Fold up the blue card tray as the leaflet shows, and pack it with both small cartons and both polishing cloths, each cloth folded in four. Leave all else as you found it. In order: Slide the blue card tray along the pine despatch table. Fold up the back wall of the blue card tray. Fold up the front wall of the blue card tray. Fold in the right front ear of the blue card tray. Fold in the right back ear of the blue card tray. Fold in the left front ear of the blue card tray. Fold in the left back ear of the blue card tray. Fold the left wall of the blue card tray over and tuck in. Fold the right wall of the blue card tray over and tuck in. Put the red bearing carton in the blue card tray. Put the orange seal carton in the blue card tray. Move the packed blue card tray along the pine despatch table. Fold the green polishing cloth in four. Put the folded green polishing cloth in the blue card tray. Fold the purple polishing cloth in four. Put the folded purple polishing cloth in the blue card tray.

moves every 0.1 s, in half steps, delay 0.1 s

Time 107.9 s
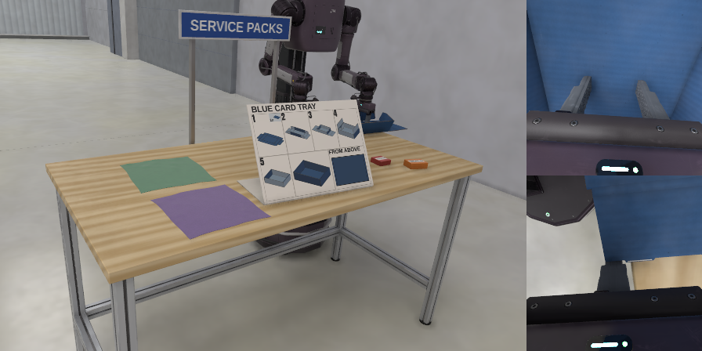C522 R550639745500600500548500412000e513571818 L635634768500600500452500588060e616578856

R502492501
R502490501
R503488502
R504484501
R506480502
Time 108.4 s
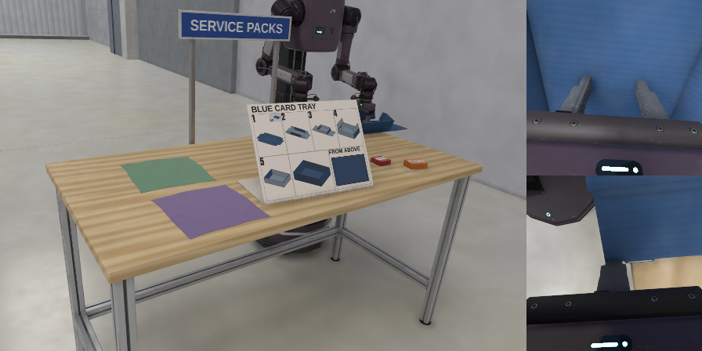C522 R551637745500600500548500412000e509571816 L635634768500600500452500588060e616578856

R508476503
R509474504
R511472505
R513470506
R514468508
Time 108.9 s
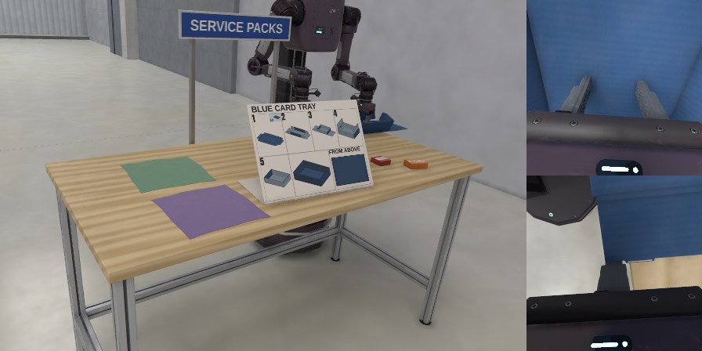C522 R552630746500600500548500412000e498571808 L635634768501600500452500588060e617578856

R516468509
R513480506
hold
hold
hold
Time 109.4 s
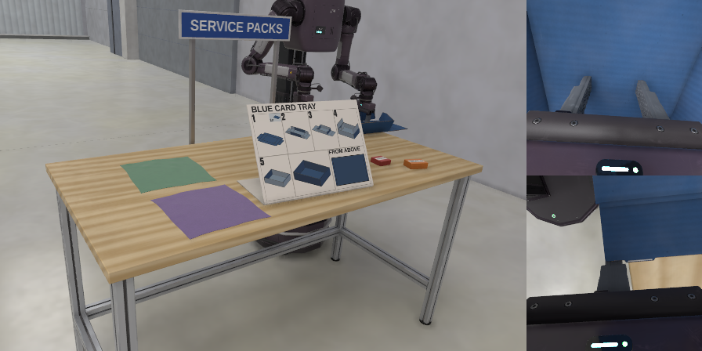C522 R554625747500600500548500412000e491569799 L635634768501600500452500588060e617578856

R511486505
R520472509
R522470511
R524472512e486494454
R525472513e491496454
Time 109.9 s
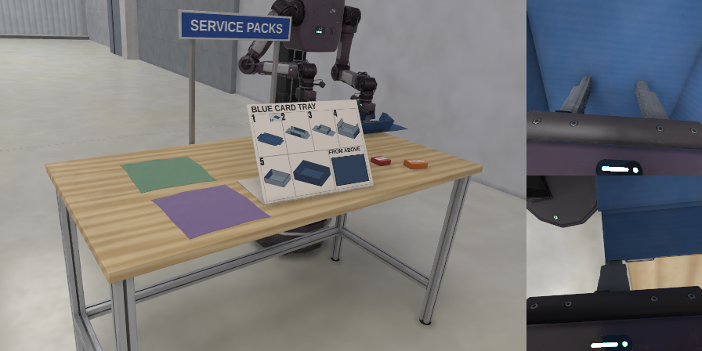C522 R557619749500600500548500412000e487568792 L635634768501600500452500588060e617578856

R527472514e496496460
R528476515e501498464
R528478515e504500466
R534478517
R543480519
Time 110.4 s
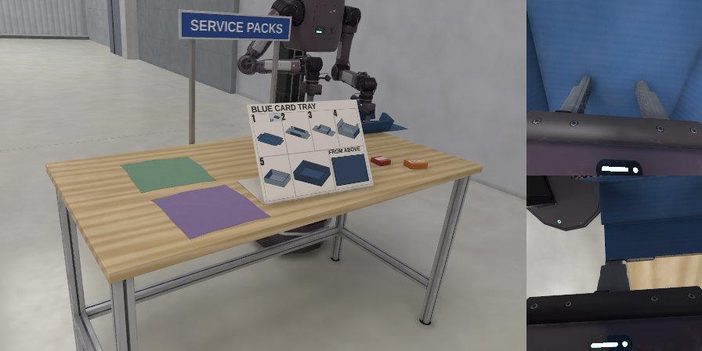C522 R564612753500600500548500412000e486567780 L635634768501600500452500588060e617578856

R546482518
R544486517
R544492517
R546496515
R546504511
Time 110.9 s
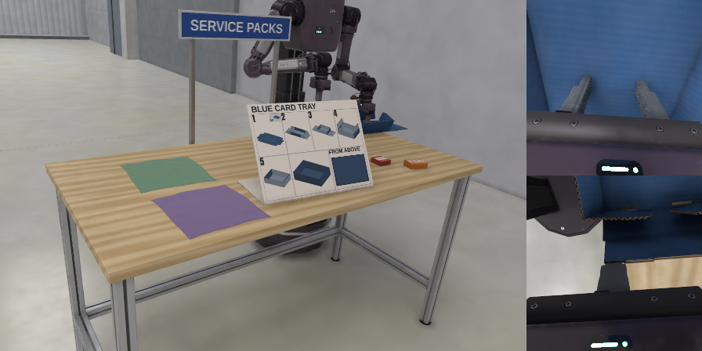C522 R575607758499600500548500412000e493569772 L635634768501600500452500588060e617578856

R547512506
R543514506
R531502512
R522500511
R516500509e513502495
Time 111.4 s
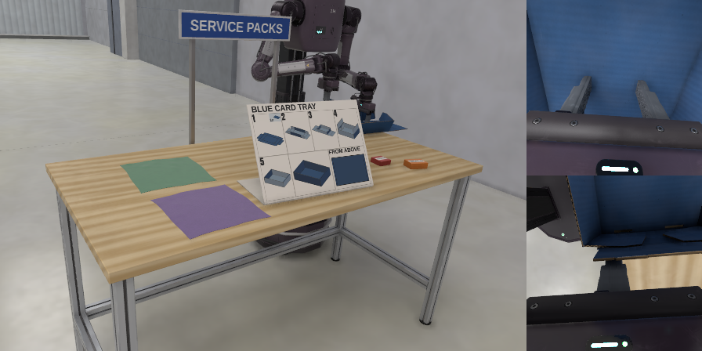C522 R585608761499600500548500412000e502572770 L635634768500600500452500588060e616578856

R511500505e508500496
Re503500500
hold
hold
R505504493500484500500
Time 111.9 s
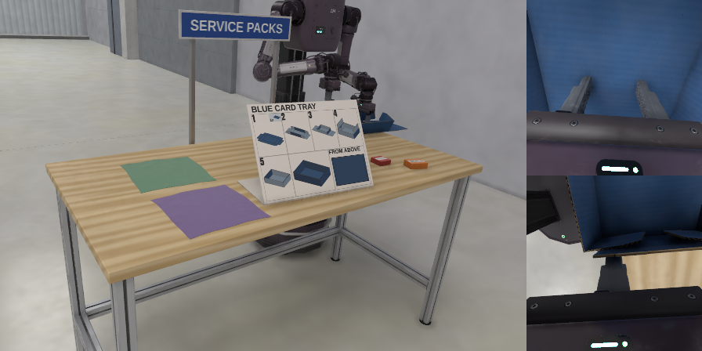C522 R586608762500600500548500412000e504572769 L635634768500600500452500588060e616578856

R511508488500470500500
R512506486500468500500
R512504486500466500500
R513502485500466500500
R514502483500466500500
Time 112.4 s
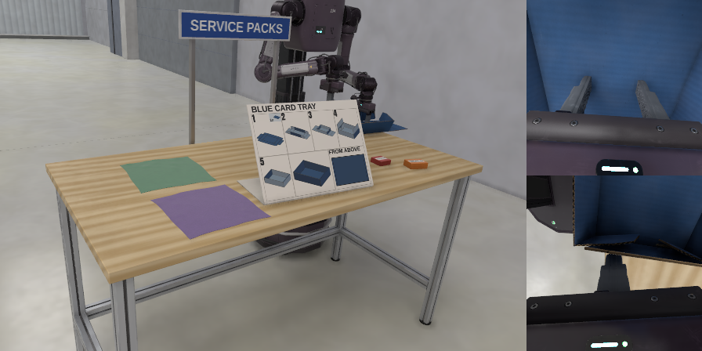C522 R589609759499600500570500429000e506574772 L635634768500600500452500588060e617578856

R514504483501466498500
R514504483500468497500e513506506
R516502487498468499500e514504500
R518502486498466499500
R519502484498466499500
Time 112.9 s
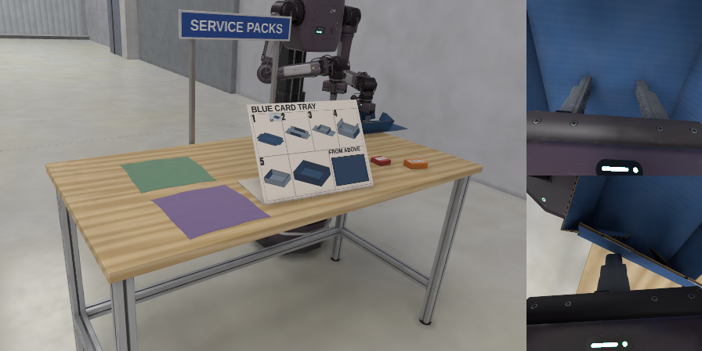C522 R592610754500600500591500459000e511576775 L635634768500600500452500588060e616578856

R516504484500468500500
R514504483500468500500
R516506484498466499500
R516506484498466499500
R514506483498468499500
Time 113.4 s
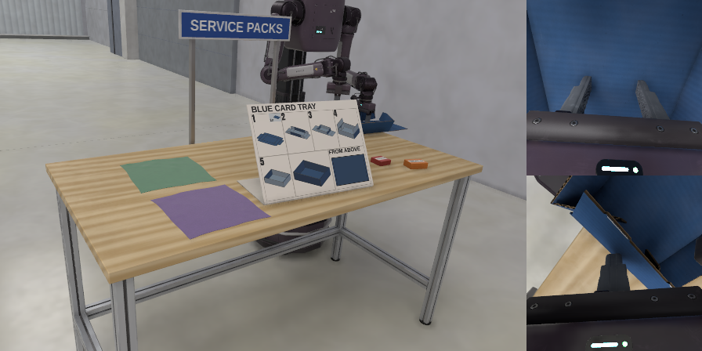C522 R596611751500600500599500487000e515577778 L635634768500600500452500588060e616578856

R515506489498468499500
R515508493500468500500
R512508494500468500500
R508508496498466499500
R506510499498466499500e498502506
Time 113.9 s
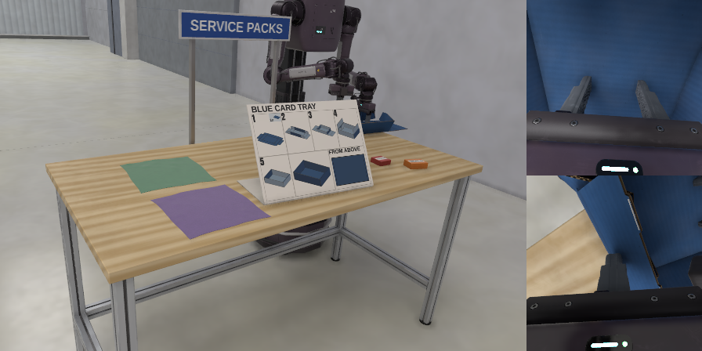C522 R599612749500600500597500522000e519577781 L635634768500600500452500588060e616578856

R504512501498468499500
R502512501500468500500
R500514503500470500540e503502524
R499512502500480500540
R498510503500494503540
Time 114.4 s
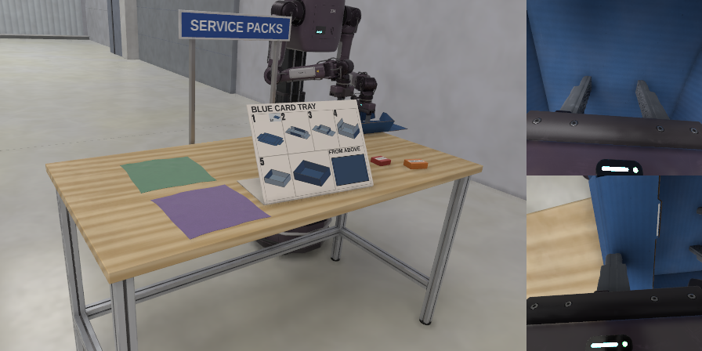C522 R600613749501600500588499547000e520578784 L635634768500600500452500588060e616578856

R498508503500500503540
R496508502502500501540
R499506504500500500539
hold
hold
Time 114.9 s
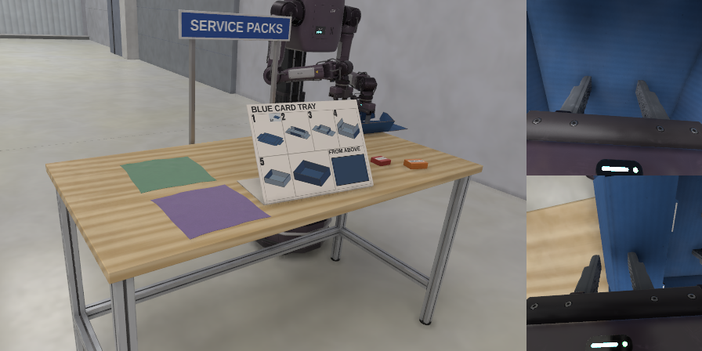C522 R599614748500600500587500548043e519578784 L635634768501600500452500588060e617578856

hold
hold
hold
R499500502
R497500500
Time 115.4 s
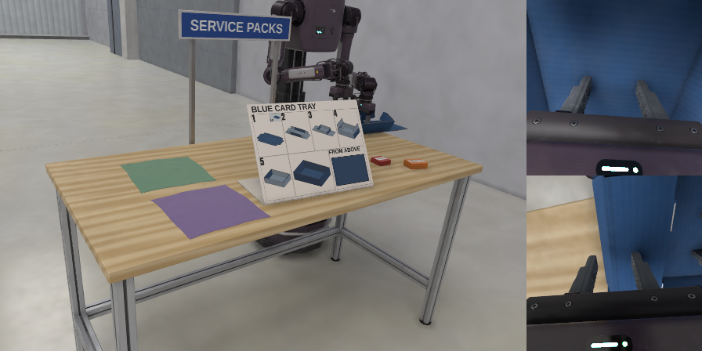C522 R599614748500600500587500549045e519578784 L635634768500600500452500588060e616578856

R496502499
R494502498
R492504497
R491504496
hold
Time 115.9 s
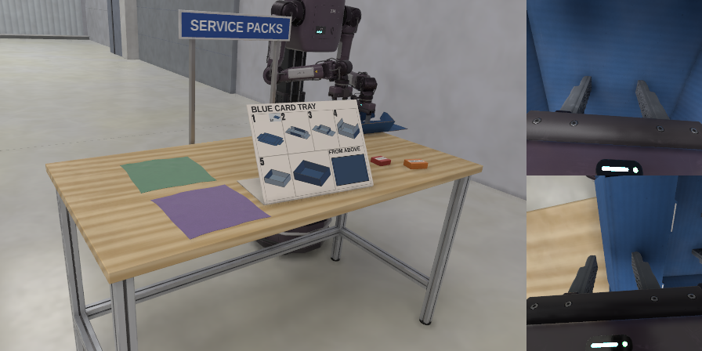C522 R598613748501600500587499549046e518578785 L635634768500600500452500588060e616578856

hold
hold
R492506497
R489506495
R486506495
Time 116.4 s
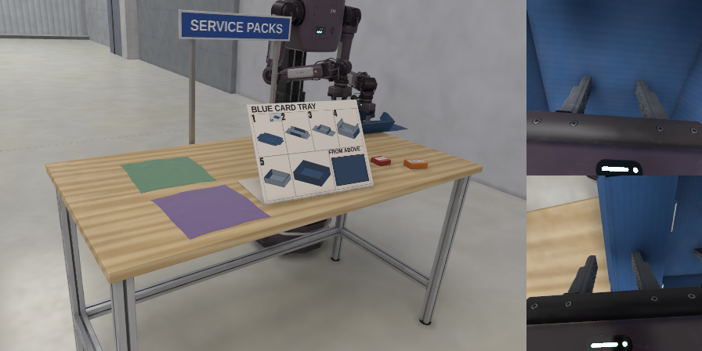C522 R597613747501600500587499549046e518578786 L635634768500600500452500588060e616578856

R486506495
R485506494e496500509
R485508494e498500513
R487508494e497498508
R487506494e497498505
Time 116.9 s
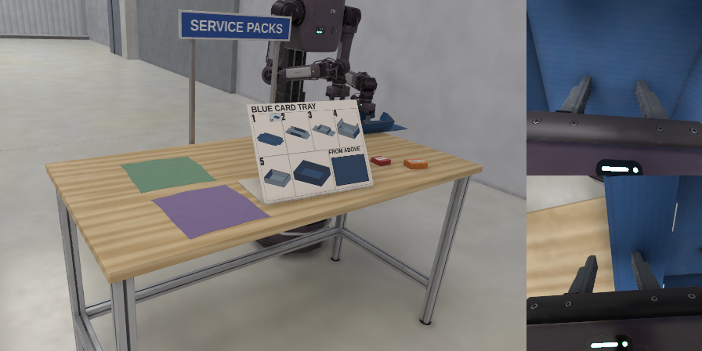C522 R594613746501600500587499549046e517578789 L635634768500600500452500588060e616578856

R491506496
hold
hold
L498510506
L500498507500500500505
L505480511
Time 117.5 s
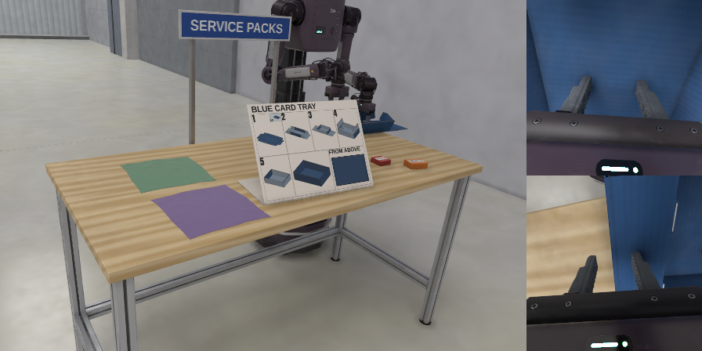C522 R593613745501600500587499549046e517578790 L635634768500600500452500588060e616578856

L510462510500500500510
L513454509
L513456509500500500507
L515462510
L516466512500500500506
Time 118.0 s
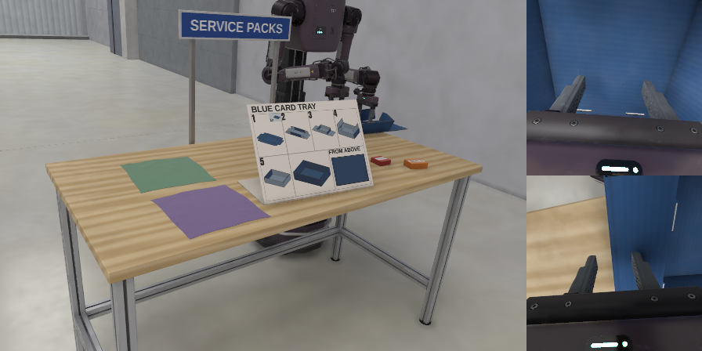C522 R594613745501600500587499549046e517578790 L638623770500600500452500588077e614578857

L518466513
L518466513500500500507
L518468513
L519468511500500500510
L521476512
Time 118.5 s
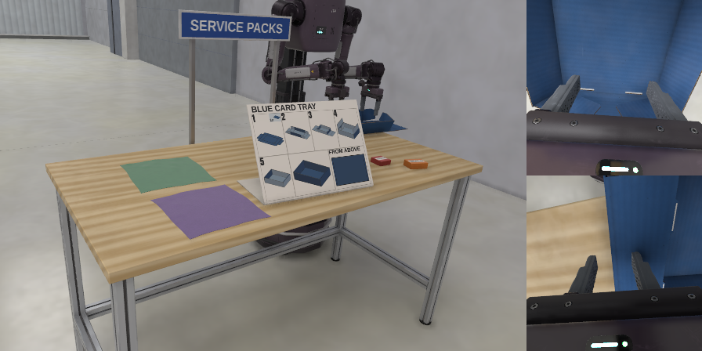C522 R594613745501600500587499549046e517578790 L643615773500600500452500588090e612578856

L522484513501500498510
L522486513
L524486515
L527492517
L530498519
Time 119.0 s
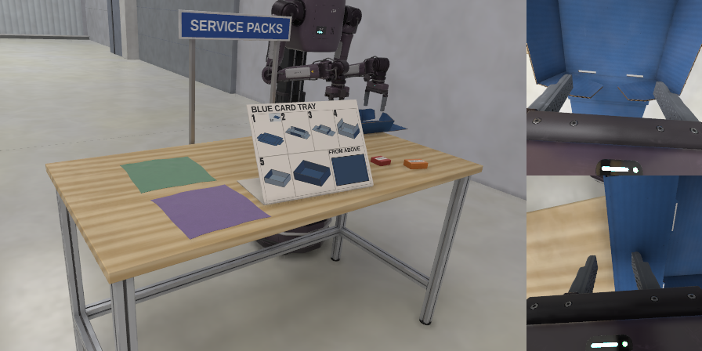C522 R594613745501600500587499549046e517578790 L650610777500600500452500588110e611578855

L532500520
L530502519
L518504513
L504508505
hold
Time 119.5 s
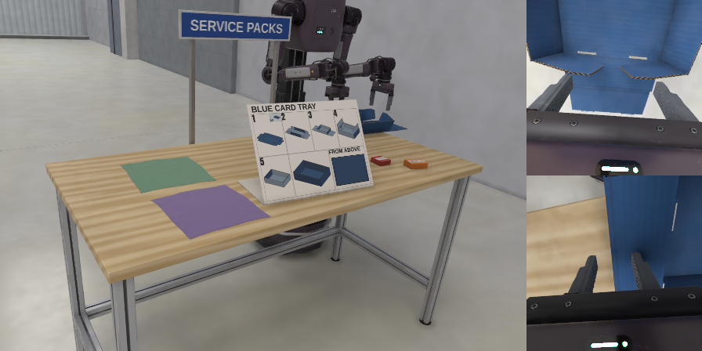C522 R594613745501600500587499549046e517578790 L658610781500600500452500588110e611578855

hold
hold
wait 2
L496498502
hold
hold
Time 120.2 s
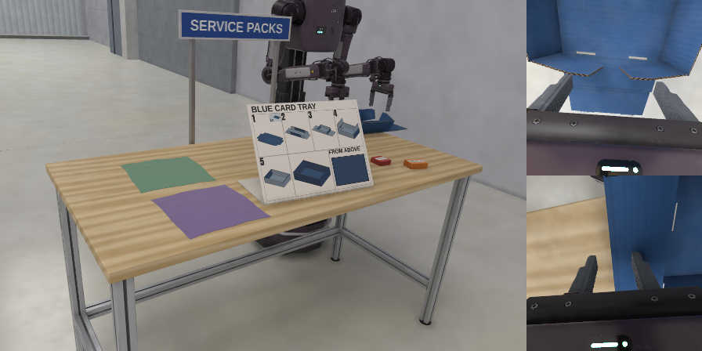C522 R594613745501600500587499549046e517578790 L657611781500600500452500588110e611578856

hold
L496502492
L493506485
L495510489
L498510499500500500494
L499508502
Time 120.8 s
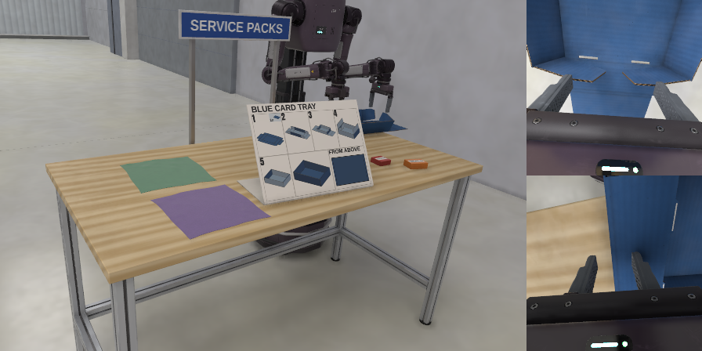C522 R594614745501600500587499549046e517578790 L657612779500600500452500588110e612578855

L499506502500500500488
L497506500
L497506500500500500494
L499508502
L499508502500500500495
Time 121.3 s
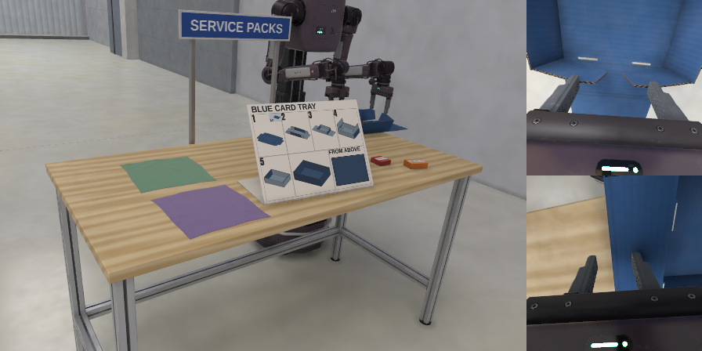C522 R594614745501600500587499549046e517578790 L657614779500600500452500588091e612578855

L499510502
L499510502500500500494
L499512502
L499510502500500500496
L498512503
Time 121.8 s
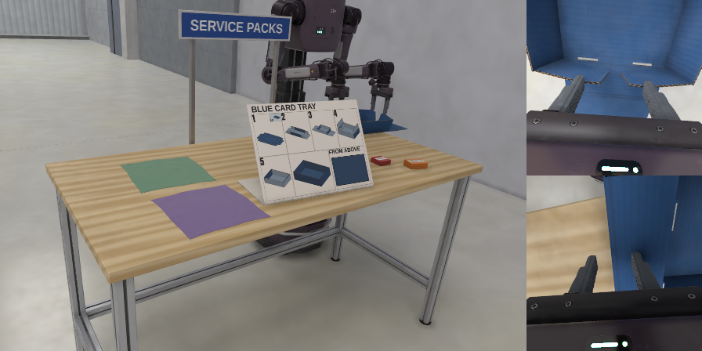C522 R594614745501600500587499549046e517578790 L657615779501600500452500588079e612578855

L496512502502500501496
L496514502
L499514502499500502497
L499516502
L497514500500500500496
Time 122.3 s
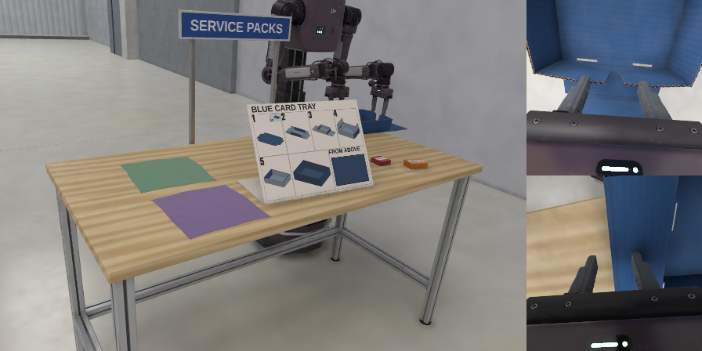C522 R593614745501600500587499548046e517578790 L657616779500600499452501588063e611578855

L496516502
L498514503
L498516503
hold
L498516503
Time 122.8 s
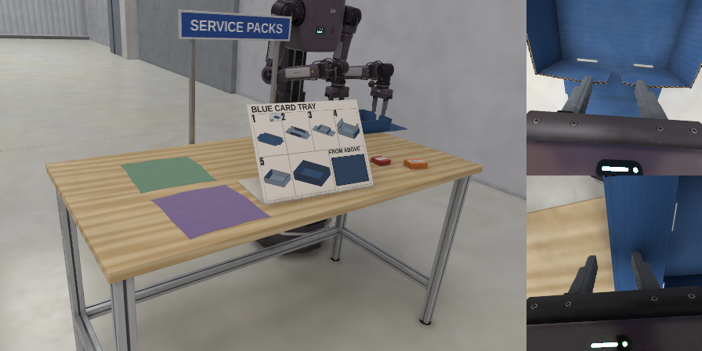C522 R593614745501600500587499548046e517578790 L657617779501600499452501588057e611578856

L498516503502500501503
L498516503502500501503
L498516503502500501503
L498516503502500501503
L496516502502500501503
L496516502502500501503
L498516503502500501503
L498516503502500501503
